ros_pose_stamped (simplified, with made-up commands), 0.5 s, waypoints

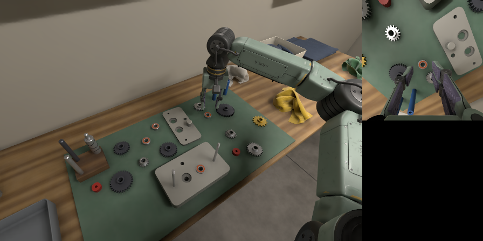R 733 -161 935, -1 0 -100, 61 79 0, 44. Base. Camera 369 227 1421, 54 -37 -75, -55 -83 1
pose: {position: {x: 0.7330, y: -0.1606, z: 0.9345}, orientation: {x: -0.324, y: -0.946, z: 0.000, w: 0.004}}
gripper: {position: 0.0439}
base: {forward: 0.0000, left: 0.0000, turn_left: 0.000}

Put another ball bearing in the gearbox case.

pose: {position: {x: 0.7411, y: -0.1653, z: 0.8789}, orientation: {x: -0.308, y: -0.951, z: 0.002, w: 0.000}}
base: {forward: -0.0002, left: -0.0002, turn_left: 0.000}
